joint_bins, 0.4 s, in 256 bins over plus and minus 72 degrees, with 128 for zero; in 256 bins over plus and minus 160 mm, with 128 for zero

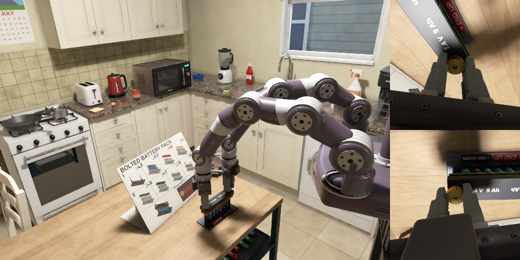R joints -27 54 26 63 0 37 -143, 487 32 113, -1 -1 -100, 16 99 -1, 25. L joints -2 55 21 70 0 34 32, 535 176 113, 0 0 -100, -51 86 0, 25. Torso joints 885. Base. Camera 117 982 831, 44 -80 -40, -89 -46 -5

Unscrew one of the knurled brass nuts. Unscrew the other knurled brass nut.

128 128 128 128 127 128 148 94 128 128 128 128 128 128 108 108 128 128 128 128
